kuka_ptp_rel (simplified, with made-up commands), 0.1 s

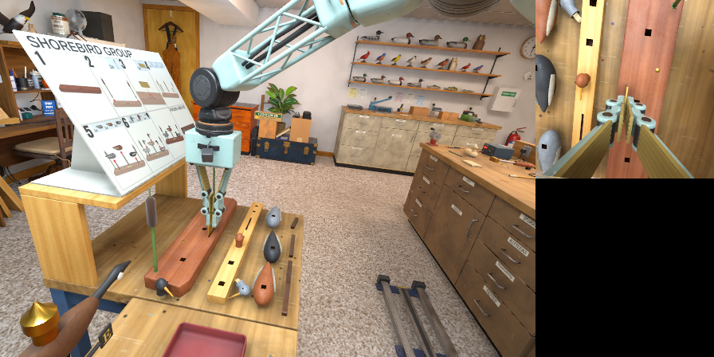R joints 22 68 53 0 59 -113, 1002 -388 873, 0 0 -100, 100 2 0, 2. Torso joints 186. Camera 780 215 1254, 12 -92 -37, -98 -17 9

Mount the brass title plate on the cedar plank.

PTP_REL {A1 -0.02, A2 0.29, A3 -0.23, A4 0.00, A5 -0.04, A6 0.02}
GRIP(0.0)
